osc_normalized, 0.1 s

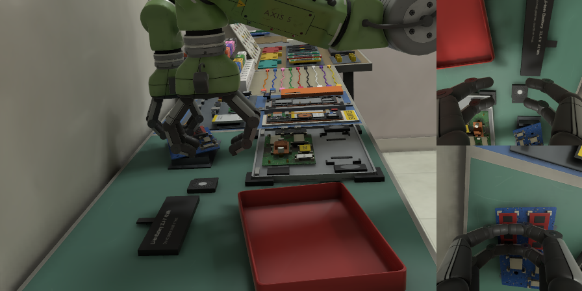R 643 -25 20, 0 1 -100, -97 -25 -1, 0, tips 18 -6 128, 18 4 128, -18 4 128, -18 -7 128. L 527 267 77, 0 0 -100, 100 -1 0, 48, tips 18 32 132, 18 -32 131, -18 -32 131, -18 32 131. Base. Camera 419 1044 324, 12 -95 -29, -99 -10 -8

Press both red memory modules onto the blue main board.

[0.000, -0.001, 0.003, 0.000, 0.000, 0.000, 1.00, 0.000, 0.000, 0.000, 0.000, -0.007, -0.003, 0.000, 0.000, 0.000, 0.000, 0.000, 0.000, 0.000, 0.000, 0.000, 0.000, 0.000, 0.000, 0.23, 0.000, 0.000, 0.000, 0.000, 0.000, 0.000, 0.000, 0.000, 0.000, 0.000, 0.000, 0.000, 0.000, 0.000, 0.000]
